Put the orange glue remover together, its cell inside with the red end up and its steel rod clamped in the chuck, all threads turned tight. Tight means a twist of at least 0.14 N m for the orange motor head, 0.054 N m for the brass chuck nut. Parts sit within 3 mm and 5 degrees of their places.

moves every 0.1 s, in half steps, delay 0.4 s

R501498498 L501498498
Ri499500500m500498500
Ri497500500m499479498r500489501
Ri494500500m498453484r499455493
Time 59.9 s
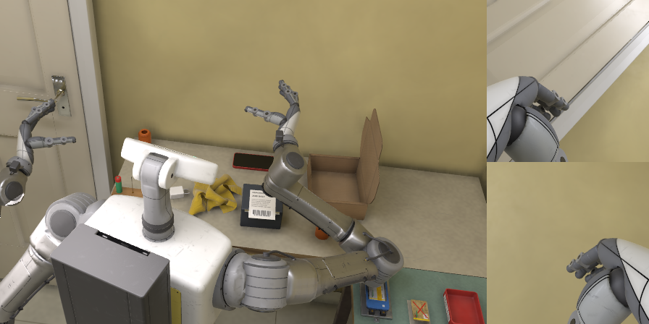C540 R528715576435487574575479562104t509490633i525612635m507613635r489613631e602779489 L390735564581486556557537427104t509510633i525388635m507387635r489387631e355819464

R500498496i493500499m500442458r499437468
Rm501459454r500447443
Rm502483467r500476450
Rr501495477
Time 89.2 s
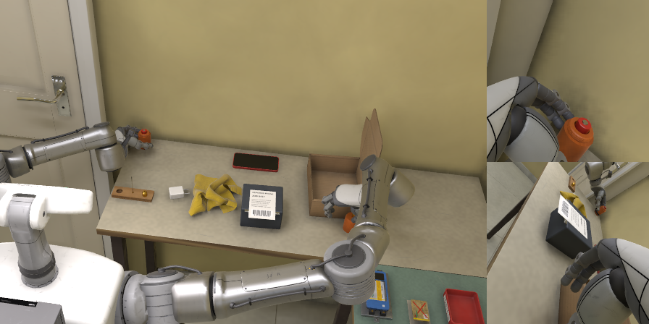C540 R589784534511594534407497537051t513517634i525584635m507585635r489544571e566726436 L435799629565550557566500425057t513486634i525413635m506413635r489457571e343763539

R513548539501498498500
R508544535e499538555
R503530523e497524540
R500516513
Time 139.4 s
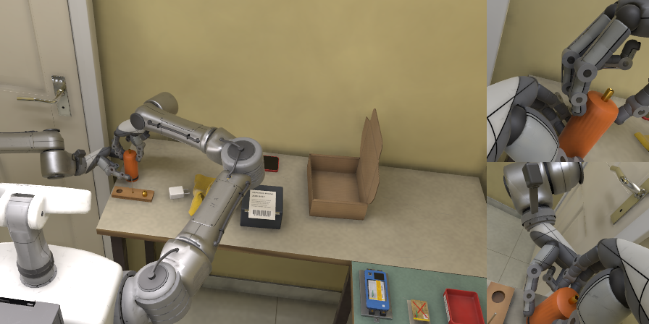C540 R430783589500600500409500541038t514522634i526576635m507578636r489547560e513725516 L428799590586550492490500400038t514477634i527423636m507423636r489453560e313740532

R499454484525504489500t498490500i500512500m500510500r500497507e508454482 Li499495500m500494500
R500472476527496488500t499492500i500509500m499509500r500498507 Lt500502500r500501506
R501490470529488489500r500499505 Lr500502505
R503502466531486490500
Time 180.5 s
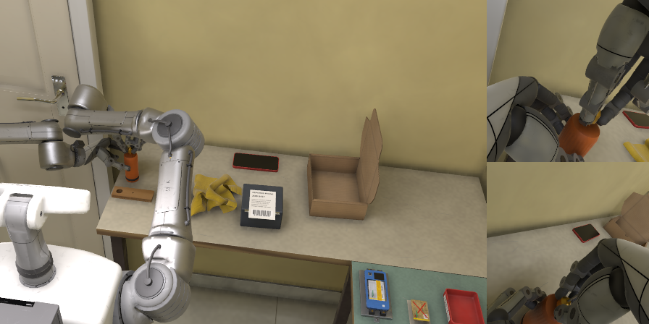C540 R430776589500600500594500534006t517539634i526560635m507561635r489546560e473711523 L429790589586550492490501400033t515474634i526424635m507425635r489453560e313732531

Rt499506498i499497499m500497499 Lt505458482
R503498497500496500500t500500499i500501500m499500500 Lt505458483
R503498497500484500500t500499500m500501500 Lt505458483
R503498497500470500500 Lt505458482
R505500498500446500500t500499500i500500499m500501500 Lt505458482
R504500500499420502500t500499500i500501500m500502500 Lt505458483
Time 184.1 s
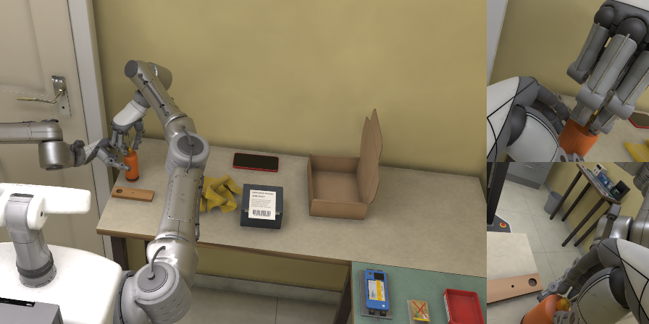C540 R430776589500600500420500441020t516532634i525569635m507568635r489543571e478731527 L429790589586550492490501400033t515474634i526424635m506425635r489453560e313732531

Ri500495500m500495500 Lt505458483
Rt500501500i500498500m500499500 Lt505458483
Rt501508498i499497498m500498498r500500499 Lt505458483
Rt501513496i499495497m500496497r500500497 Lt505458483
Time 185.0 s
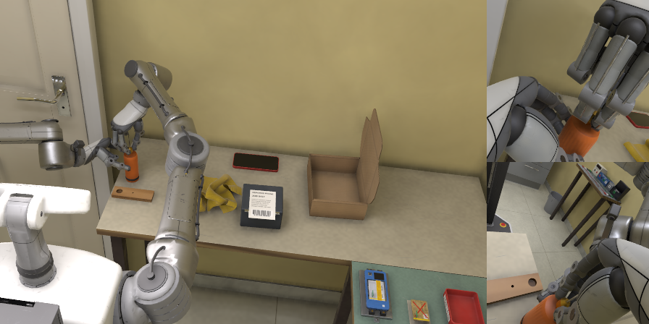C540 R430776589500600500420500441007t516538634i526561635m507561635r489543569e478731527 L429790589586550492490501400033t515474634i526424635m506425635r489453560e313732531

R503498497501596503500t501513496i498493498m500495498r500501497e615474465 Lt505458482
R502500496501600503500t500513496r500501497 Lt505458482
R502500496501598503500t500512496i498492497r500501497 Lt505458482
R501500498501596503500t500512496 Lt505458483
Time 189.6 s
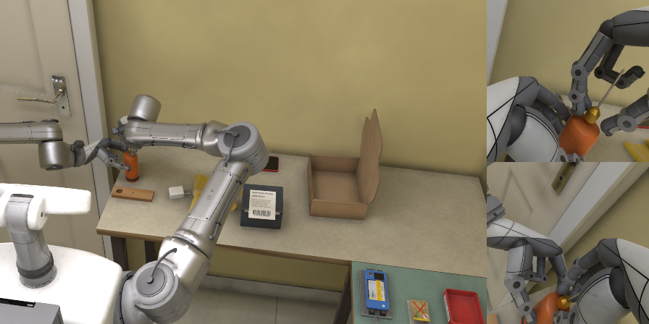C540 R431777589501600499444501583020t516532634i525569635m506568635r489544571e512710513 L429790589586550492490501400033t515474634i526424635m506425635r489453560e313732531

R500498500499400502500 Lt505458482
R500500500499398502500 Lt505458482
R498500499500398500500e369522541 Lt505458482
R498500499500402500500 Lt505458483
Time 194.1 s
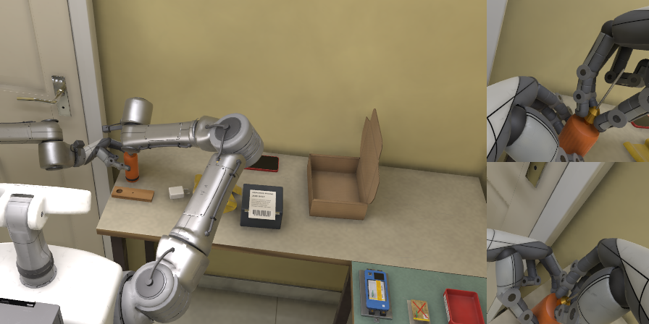C540 R431776589499600499490501600005t517540633i526562635m506560634r489546560e503702513 L429790589586550492490501400033t515474634i526424635m506425635r489453560e313732532

R500500500499600497500t500511497 Lt505458483
R502498501499598497500t500512497 Lt505458483
R503498499499572497500t500512496e422522512 Lt505458483
R501500498499534497500t500512496 Lt505458483
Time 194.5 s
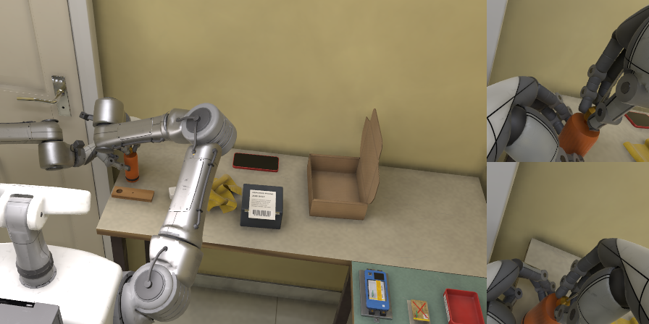C540 R430776589498600500558501582005t517539633i526562635m506559634r489546560e484700517 L429790589586550492490501400033t515474634i526424635m506425635r489453560e313732532

Rt499512496 Lt505458482
Rt499512496 Lt505458483
Rt499511496m500498499 Lt505458483
Rt500505498i499497499m500499499 Lt505458483
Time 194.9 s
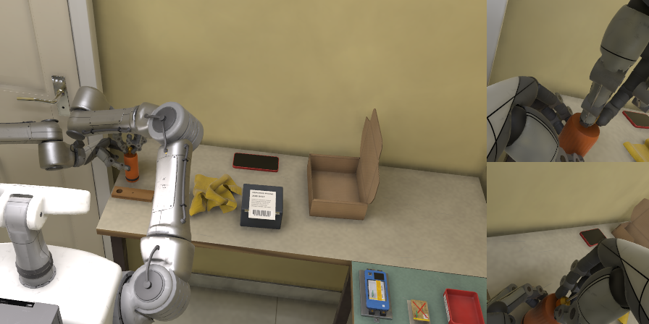C540 R430776589499600500593501536005t517539634i526562635m506559634r489546560e470703520 L429790589586550492490501401033t515474634i526424635m506425635r489453560e313732532

R503498499500498500500t500499500i500501500m500501500 Lt505458483
R503498499500486500500 Lt505458482
R503500499500470500500i500501500m500501500 Lt505458483
R503500499500444500500t500499500m500501500 Lt505458483
R502500501500420500500t500498500i500502500m500502500e576486489 Lt505458483
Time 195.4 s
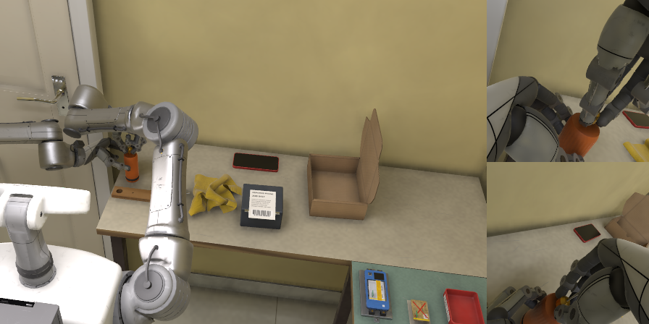C540 R430776589500600500594500535006t517539634i526562635m506560634r489546560e469703520 L429790589586550492490501401033t515474634i526424635m506425635r489453560e313732532

R502500501500406500500t499496500i500504500m500505500 Lt505458483
R503498499499400502500m500505500e601500483 Lt505458482
R503498499501400503500t500498500i500502500m500504500 Lt505458483
R503500499501400503500m500503501r500498505e595516480 Lt505458483
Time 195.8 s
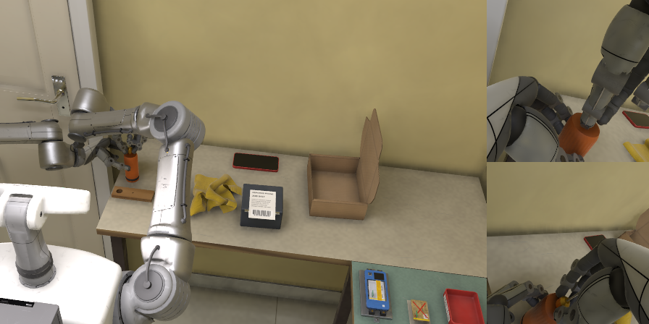C540 R430776589500600500579500561010t516537634i526564635m506561634r489546560e479700518 L429790589586550492490501401033t515474634i526424635m506425635r489453560e313732532

R503500499499398502500i500501500r500499506 Lt505458483
R503498499499398502500t500499500m501501501r500499506 Lt505458482
R504498502500404504500m501501500r500499506e552520487 Lt505458483
R504500502500410504500 Lt505458483
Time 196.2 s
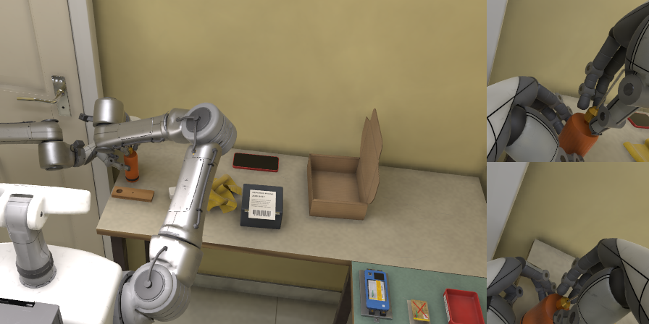C540 R430776589501600500529500596018t516533634i526568635m506566634r489546560e494700515 L429790589586550492490501400033t515474634i526424635m506425635r489453560e313732532

R501498503501412503500r500499503e523542506 Lt505458482
R499498502501414503500e522588523 Lt505458483
R502498501499416502500r500500501e512614532 Lt505458483
R504502500497410501500 Lt505458483
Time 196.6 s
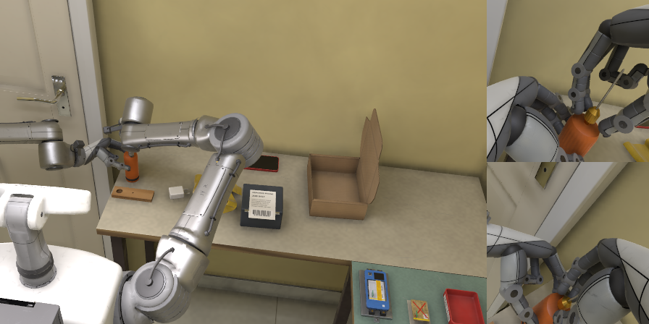C540 R430777589501600500452501587020t516533634i526569635m507568635r489544569e510704511 L429790589586550492490501400033t515474634i526424635m506425635r489453560e313732531

R503502499497402501500 Lt505458482
R498500499499400502500 Lt505458482
R498500499497400501500 Lt505458483
R499500497498400499500e358514540 Lt505458483
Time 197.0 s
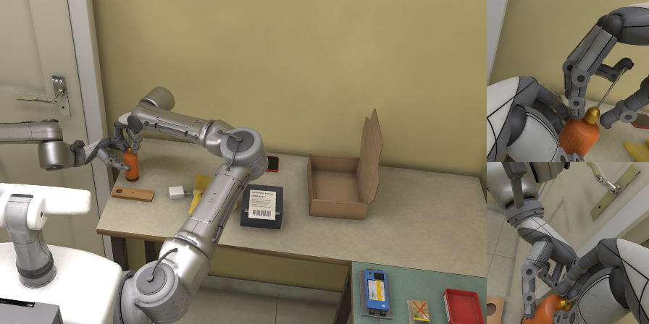C540 R431776589501600501410500543020t516533634i526569635m507569635r489544571e512723516 L429790589586550492490501400033t515474634i526424635m506425635r489453560e313732531

R499500497498406499500 Lt505458483
R498498495498438499500 Lt505458482
Lt505458483
Lt505458483
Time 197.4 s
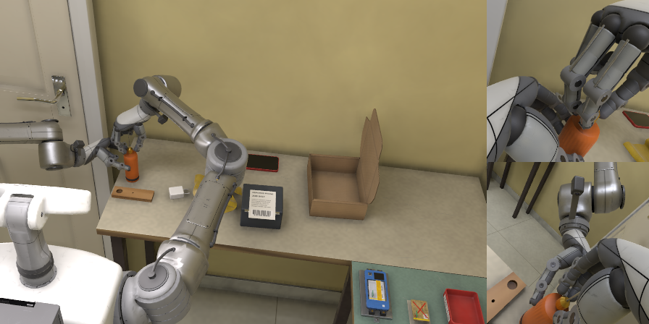C540 R431776590500600501402500482020t516533634i526569635m507569635r489544571e499731523 L429790589586550492490501400033t515474634i526424635m506425635r489453560e313732531

Lt505458483
Ri500499500m500499500 Lt505458483
Rt501504500i500495500m500496500 Lt505458483
Rm500495500 Lt505458483
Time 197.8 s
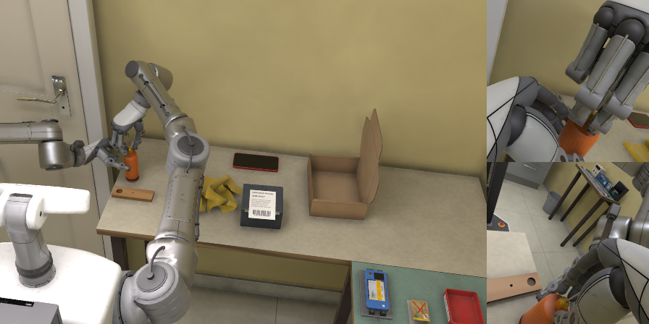C540 R430776589499600500420499440020t516533634i526569635m507569635r489544571e478731527 L429790589586549492490501401033t515474634i526424635m506425635r489453560e313732532

Ri500495500m500495500 Lt505458482
Rt501503500i500495500m500495500 Lt505458482
Rt500499500i500495500m500495500 Lt505458483
Ri500495500m500495500 Lt505458483
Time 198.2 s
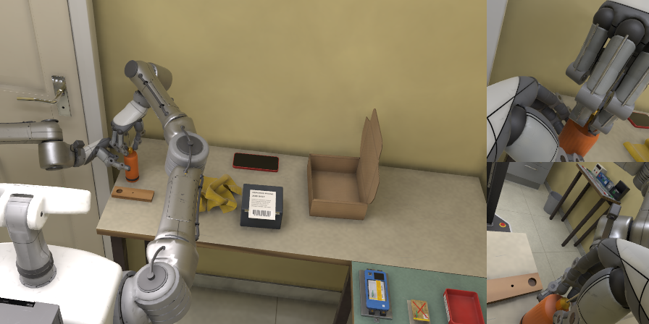C540 R430776589500600500420500441016t516534634i526566635m507566635r489544571e478731527 L429790589586550492490501401033t515474634i526424635m506425635r489453560e313732531

Rt500502499i499499499m500499499 Lt505458483
Rt501508498i499497498m500498498r500500499 Lt505458483
Rt501513496i498495497m499495497r500500497 Lt505458483
R503500499500502500500t501514496i498493497m499494497 Lt505458482
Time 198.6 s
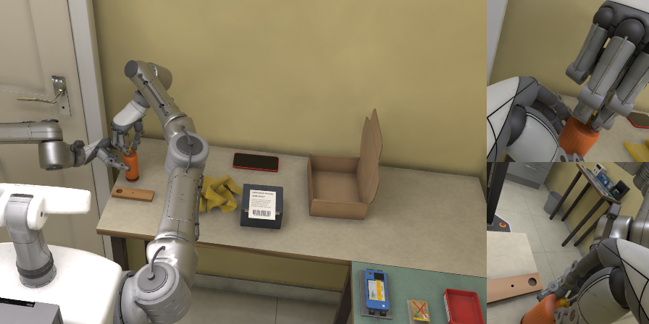C540 R430776589500600500420500441009t516536634i526561636m507561635r489544571e478731527 L429790589586550492490501401033t515474634i526424635m506425635r489453560e313732531

R503500499500520500500t501513497r500500497e528494497 Lt505458482
R501498498500542500500t500512497r500500497 Lt505458483
R503498497500568500500t500510497i499493498m500496498r500500497 Lt505458483
R503500497502588501500t500512496i499492498r500501497 Lt505458483
R503500497501598503500t500512496r500501497e617472461 Lt505458482
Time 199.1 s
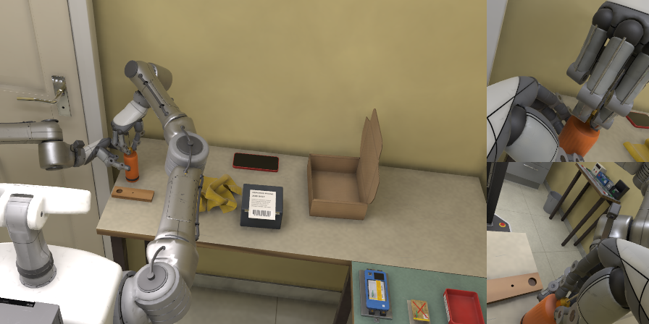C540 R430776590500600500416500445006t516538634i525561635m506559634r489544568e480730527 L428790589586550492490501401033t515474634i526424635m506425635r489453560e313732532

R502498496501598503500t500512496m500495498r500501497 Lt505458482
R501500498501598503500t500511496r500501497 Lt505458483
R501500498501596503500t500511496e537424462 Lt505458483
R501500498501592503500t500512496r500501498 Lt505458483
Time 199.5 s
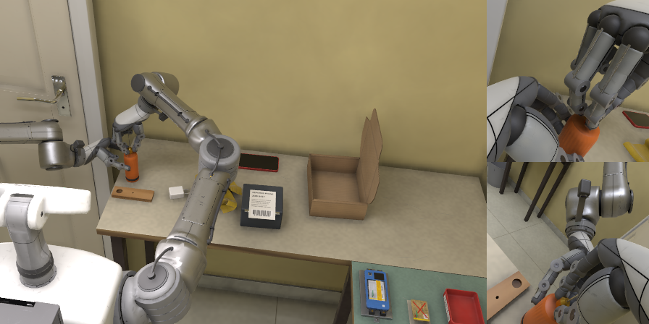C540 R430777589501600500400501491006t517538634i526560635m506560634r489544565e498729523 L429790589586550492490501400033t515474634i526424635m506425635r489453560e313732531

R501500498502588501500t499512496r500501499 Lt505458483
R501500498502590501500t499511496 Lt505458483
R501500498502594501500t499511496 Lt505458483
R501500498500598500500t499511496e453478511 Lt505458483
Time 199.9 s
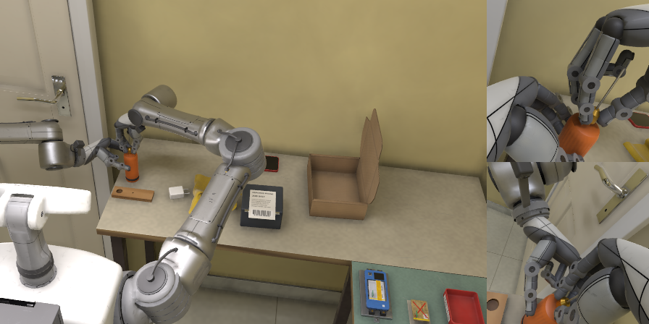C540 R431776589501600499418501557006t517538634i526560635m507560635r489546561e512716515 L429790589586550492490501400033t515474634i526424635m506425635r489453560e313732531

R501500498501600498500t499511497 Lt505458482
R500500500501600498500t499511497e418480520 Lt505458482
R500500500501600498500t499511497 Lt505458483
R501500498501600498500t499511496 Lt505458483
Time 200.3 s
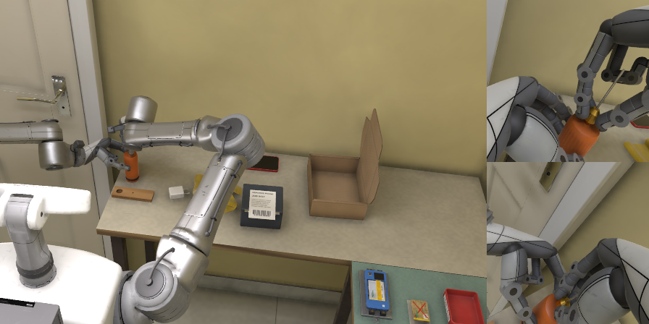C540 R431777589499600499478501598006t517538633i526560636m507560635r489546560e506703512 L429790589586550492490501401034t515474634i526424635m506425635r489453560e313732532

R501500498499600497500t499511496e393500521 Lt505458483
R501500498499600497500t499511496 Lt505458483
R501498498500602496500t499512496 Lt505458482
R501500498500580496500t498512496 Lt505458483
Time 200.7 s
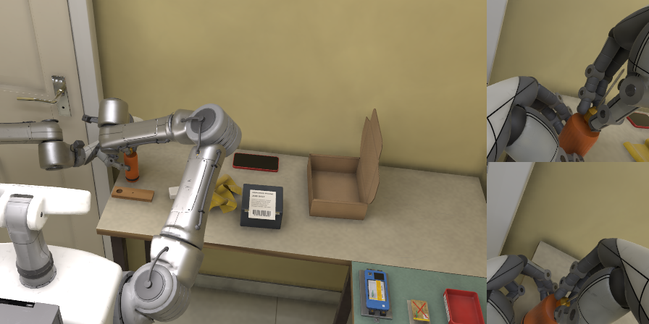C540 R430777589498600500547501588006t517538634i526560636m507560635r489546560e490700516 L429790589586550492490501401033t515474634i526424635m506425635r489453560e313732532

R501500498499540497500t498512496 Lt505458483
Rt498512497 Lt505458483
Rt498512496 Lt505458482
Rt498512496 Lt505458482
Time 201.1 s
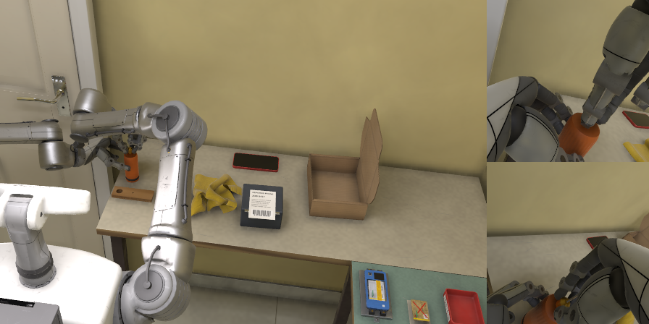C540 R430777589499600500590501544006t517538633i526560635m507560635r489546560e475701519 L429790589586550492490501401033t515474634i526424635m506425635r489453560e313732532

Rt499506498i499497499m500498499 Lt505458483
Rt500499500i500499500m500499500 Lt505458483
R501500498500490500500i500501500m500501500 Lt505458483
R501500498500474500500t500499500 Lt505458483
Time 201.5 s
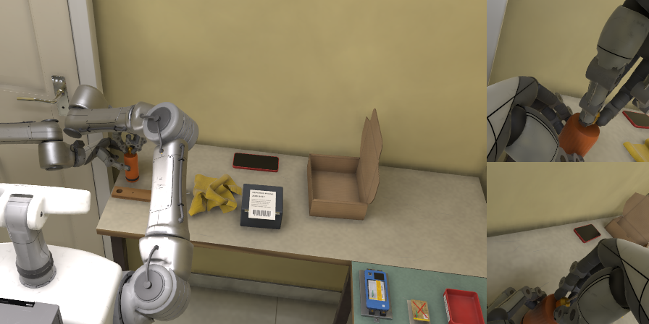C540 R430777589500600500594500535006t517538634i526560635m507560635r489546560e469703520 L429790589586550492490501401033t515474634i526424635m506425635r489453560e313732532

R503500499500450500500i500501500m500501500e543484493 Lt505458483
R503500499500424500500t500499500i500501500m500501500 Lt505458483
R503498499499406502500t499495500i500505500m500505500 Lt505458482
R503500499499400502500i500507499m500508499r500498505e601498483 Lt505458483
R503500499501400503500i499506499m500507500r500499506 Lt505458483
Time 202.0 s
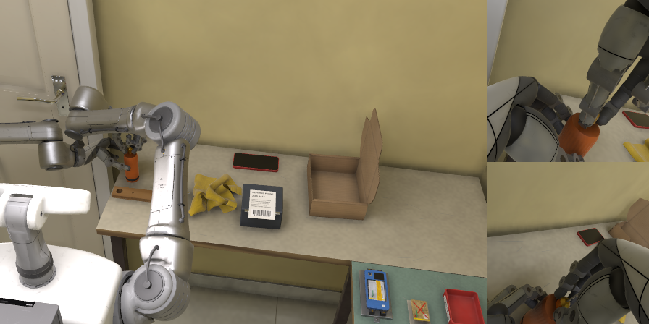C540 R430777589500600500588500547009t516536634i527562636m507562635r489546560e474701519 L429790589586550492490501401033t515474634i526424635m506425635r489453560e313732532

R503500499501400503500t500500501i499503500m500503500r500499506e594516482 Lt505458482
R504500500501400503500t500501500r500499506 Lt505458483
R504498500499400502500 Lt505458483
R504498500499404502500r500499503e554522488 Lt505458483
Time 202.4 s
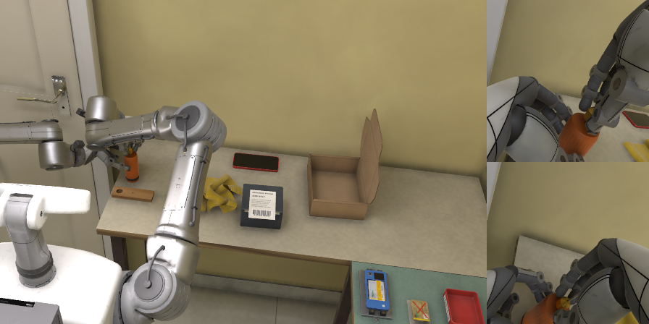C540 R430777589501600499540500592019t515532634i527567635m507568635r489545563e493700515 L429790589586550492490501400033t515474634i526424635m506425635r489453560e313732532

R504498502500410504500 Lt505458482
R501498503500416504500r500500501 Lt505458482
R501498503501416503500e522574519 Lt505458483
R501498503499416502500e515606529 Lt505458483
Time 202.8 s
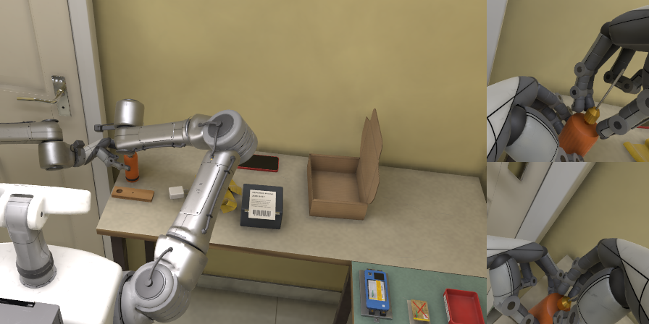C540 R430777589501600499478501598021t516532634i526569636m507569635r489544570e506703512 L429790589586550492490501400033t515474634i526424635m506425635r489453560e313732532

R504502502497412501500 Lt505458483
R503500499497406501500 Lt505458482
R499500497499402502500 Lt505458482
R499500497499400502500 Lt505458483
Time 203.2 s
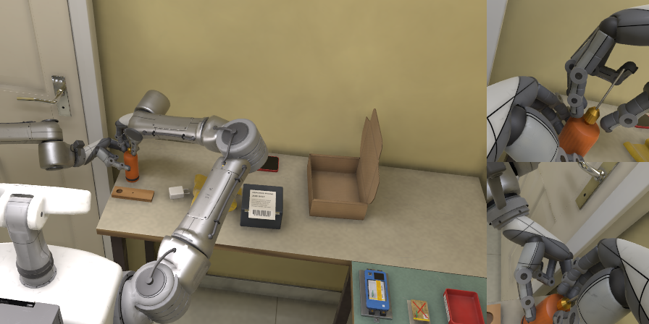C540 R430776589501600501425500566020t516532634i526569636m507569635r489544571e512710513 L429790589586550492490501400033t515474634i526424635m506424635r489453560e313732532

R500502500498400499500 Lt505458483
R500502500499402497500e336504536 Lt505458483
R497500497497428497500 Lt505458482
R499498493496466498500 Lt505458482
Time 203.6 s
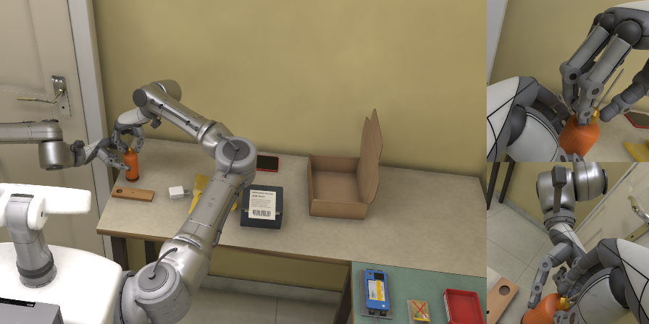C540 R431776589500600501400500505020t516532634i526569636m507569635r489544571e507728520 L429790589586550492490501400033t515474634i526424635m506425635r489453560e313732531

Lt505458483
Lt505458483
R502500496501500498500t500499501i500499500m500501501 Lt505458482
Rt500502501i500496500m500497501 Lt505458483
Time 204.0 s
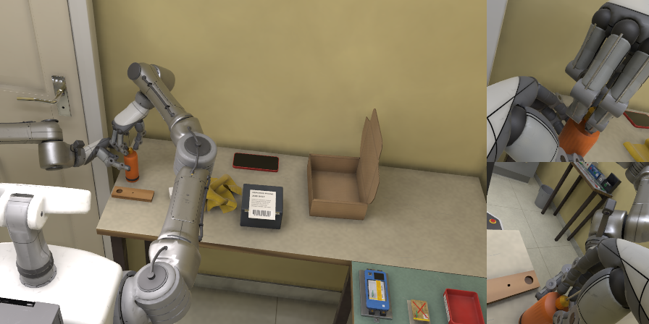C540 R430776590499600501417499444020t516532634i526569636m507569635r489544571e480731527 L429790589586550492490501401033t515474634i526424635m506425635r489453560e313732532

Rt501504500i500495500m500496500 Lt505458483
Rt501506500i500494500m500494500 Lt505458483
Rt501506500i500494500m500494500 Lt505458483
Rt501505500i500494500m500495500 Lt505458483
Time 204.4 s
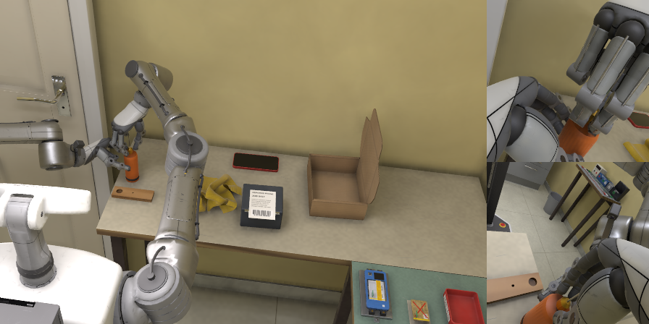C540 R430777589499600500420500440021t515532634i526568636m507570635r489544571e478730527 L429790589586550492490501401033t515474634i526424635m506425635r489453560e313732531

Rt500500499i500498500m500494500 Lt505458483
Rt500499499m500497499 Lt505458483
Rt501509497i499495498r500500499 Lt505458483
Rt502515496i498493497m500497497r500500497 Lt505458483
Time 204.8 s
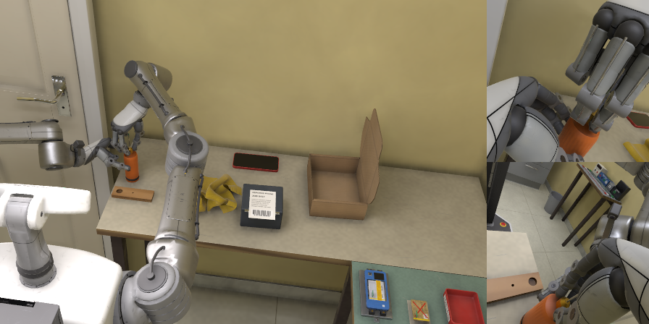C540 R430777589500600500420500440010t516536635i526562636m507564636r489544571e478730527 L429790589586550492490501401033t515474634i526424635m506425635r489453560e313732531

Rt502514497 Lt505458483
R503498499500514500500t501513497m500496498r500500497 Lt505458482
R501498498500536500500t501512497i499493498r500500497e557496496 Lt505458482
R503498497500562500500t501512497r500500497 Lt505458483
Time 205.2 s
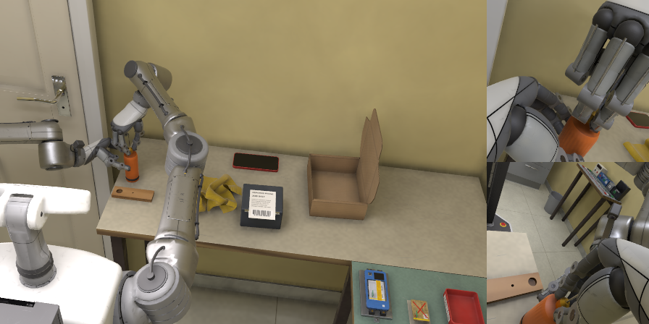C540 R430777589500600500420500440007t516538634i526560636m507561635r489544570e478730527 L429790589586550492490501401033t515474634i526424635m506425635r489453560e313732531

R503498497500582500500t501512496i498492497r500500497 Lt505458483
R502500496501596503500t501514495i498491497m499495498r500501497e617476466 Lt505458483
R502500496501600503500t501515495r500501497 Lt505458482
R502498496501598503500t501516495m499495498r500501497 Lt505458482
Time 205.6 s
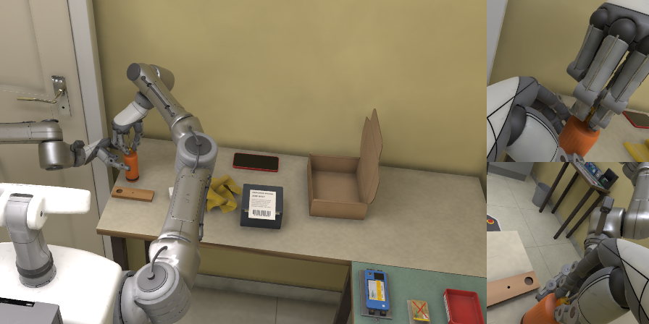C540 R430777590501600500411501455006t516538635i526561636m507560635r489544567e484730526 L429790589586550492490501401033t515474634i526424635m506425635r489453560e313732532

R501498498501596503500t501515495e544428463 Lt505458483
R499500497501594503500t501515495i497490496r500501498 Lt505458483
R499500497502590501500t501515495 Lt505458483
R499500497502588501500t501515495r500501499 Lt505458483
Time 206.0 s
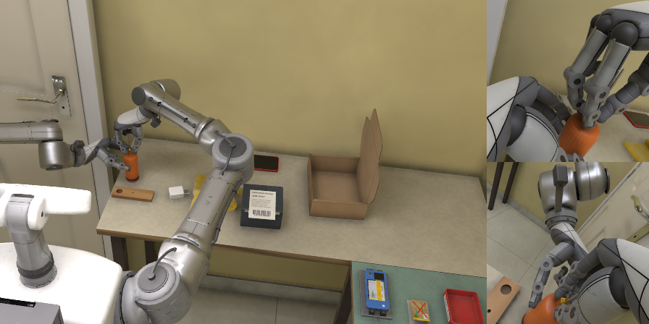C540 R431777589501600499402501521005t517539634i527561636m506560635r489545563e507724519 L429790589586550492490501400033t515474634i526424635m506425635r489453560e313732531

R498500499502590501500t501515495 Lt505458483
R500500500503596499500t501515495r500501500 Lt505458483
R500500500503600499500t501514495e438478515 Lt505458482
R500498500503600499500t501514495 Lt505458482
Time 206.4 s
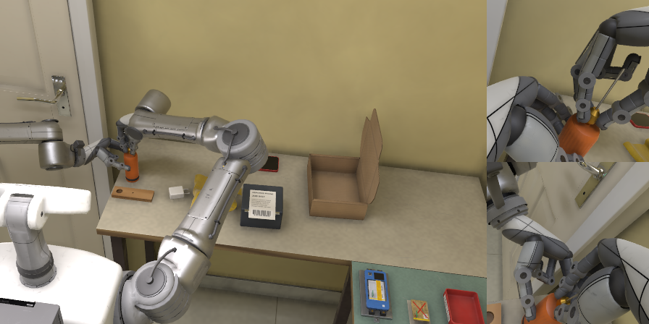C540 R431777589500600499436501577005t517539634i526561636m506560635r489546560e511708512 L429790589586550492490501401033t515474634i526424635m506425635r489453560e313732532

R500498500501600498500t501514495 Lt505458483
R500500500499600497500t501514495e400490522 Lt505458483
R500498500499600497500t500515495 Lt505458483
R500498500500600496500t500515495 Lt505458483
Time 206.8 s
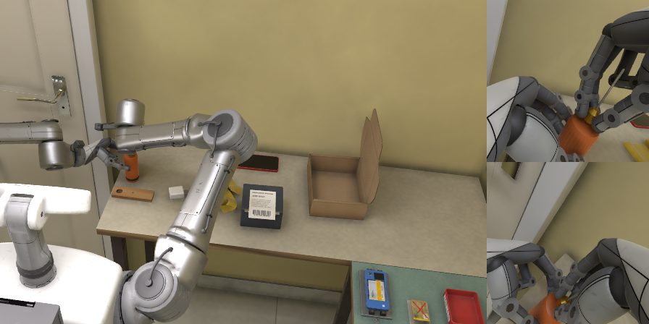C540 R431777589499600500509501600005t517539634i526561636m506560635r489547560e500700513 L429790589586550492490501401033t515474634i526424635m506425635r489453560e313732532

R502498501500598496500t500515495e392520519 Lt505458483
R503498499499588497500t500515495 Lt505458483
R501498498499552497500t500515495 Lt505458483
Rt500515495 Lt505458483
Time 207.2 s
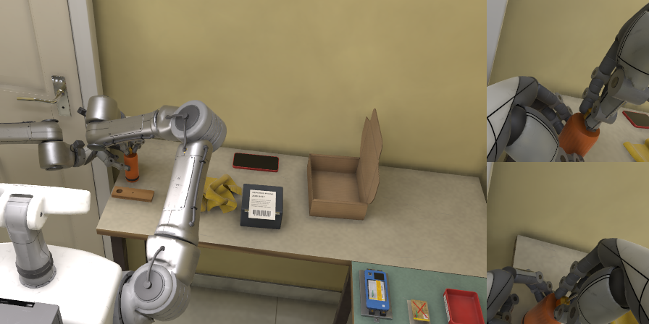C540 R430777589498600500572501570005t517539634i526561636m506559635r489547560e481699518 L429790589586550492490501401033t515474634i526424635m506425635r489453560e313732532

R503498499501502498500t500515495 Lt505458482
Rt500515495 Lt505458482
Rt500515495 Lt505458483
Rt500510497i498493498m500498499 Lt505458483
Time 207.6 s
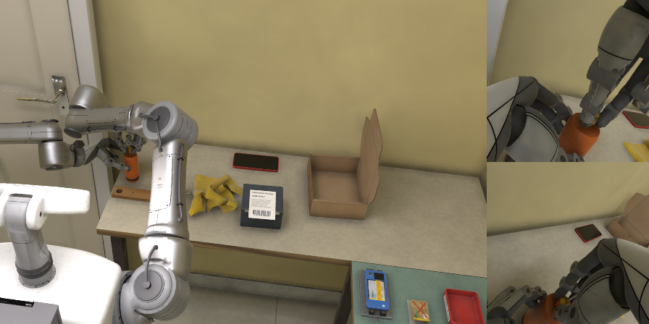C540 R430777589499600500594501535005t517539634i526561636m506559635r489547560e469702519 L429790589586550492490501401033t515474634i526424635m506425635r489453560e313732532

Rt500502500i500498500m500499500 Lt505458483
R503500499500494500500t500499500i500501500m500501500 Lt505458483
R503500499500478500500 Lt505458483
R503500499500458500500t500500499i500501499m500501499 Lt505458483
R503500499500432500500t500499500i500501500m500502500e564484490 Lt505458483
R503500499499410502500t500497500i500504500m500504500 Lt505458483
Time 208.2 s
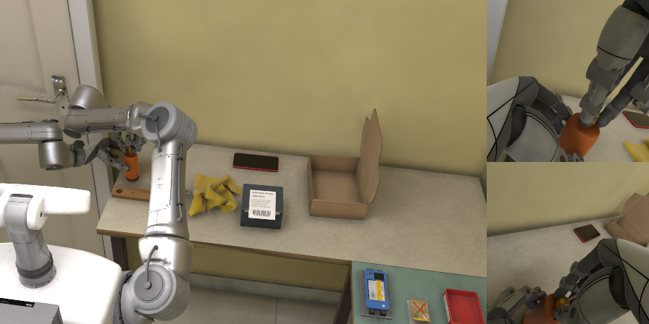C540 R430777589500600500593500536007t516538635i526561636m506560635r489547560e469702519 L429790589586550492490501401033t515474634i526424635m506425635r489453560e313732532

R503498499499400502500t499494500i499507500m500508501r500498504e598492484 Lt505458483
R503500499501400503500t499496499i499505499r500497507 Lt505458483
R501500498501400503500t500499500r500497507e597512481 Lt505458482
R503500499501398503500m501501500r500499506 Lt505458483
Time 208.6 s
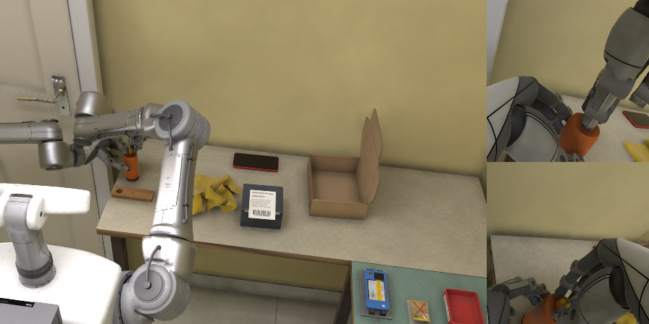C540 R430777589501600500574500567010t516536635i526563636m506562635r489547560e476700518 L429790589586550492490501401033t515474634i526424635m506425635r489453560e313732532

R503498499499398502500r500500504 Lt505458483
R502498501499402502500r500500503e559522487 Lt505458483
R502498501500408504500 Lt505458482
R502498501500414504500 Lt505458482
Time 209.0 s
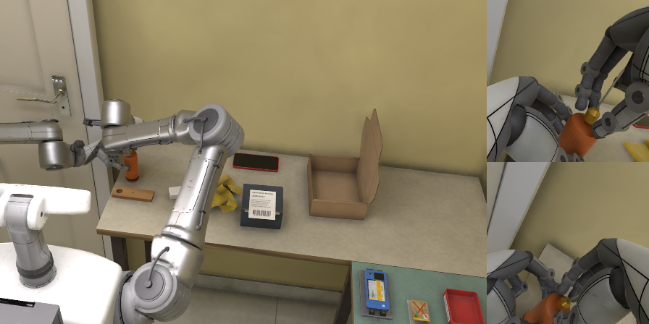C540 R430777589501600500511500599021t515532634i525569635m506569636r489543567e496699514 L429790589586550492490501400033t515474634i526424635m506425635r489453560e313732532

R501500503501416503500e523558513 Lt505458483
R499498502499416502500e521602525 Lt505458483
R502500501499414502500 Lt505458483
R504500500497408501500 Lt505458483
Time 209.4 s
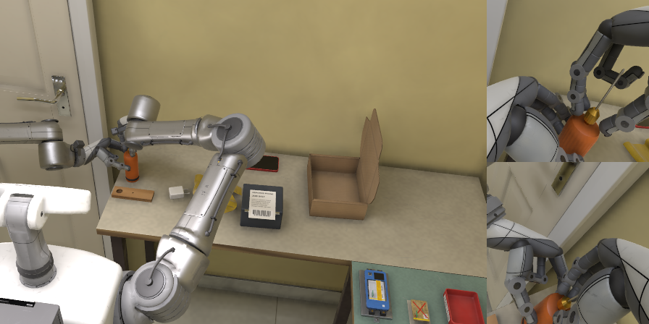C540 R431777589501600500439501579020t516533635i525569635m507569635r489543571e510705511 L429790589586550492490501400033t515474634i526424635m506425635r489453560e313732532

R501500498497402501500 Lt505458482
R498500499497400501500 Lt505458483
R498502499500400500500 Lt505458483
R498502499498402499500e345510536 Lt505458482
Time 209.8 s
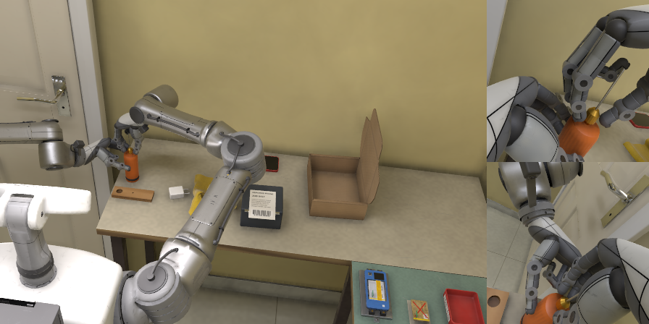C540 R431776589500600501404500528020t516533635i525569635m507569635r489543571e511723517 L429790589586550492490501400034t515474634i526424635m506425635r489453560e313732531

R499500497498416499500 L501516498t505458482
R496498494498452499500 Lt505458483
Lt505458483
Lt505458483
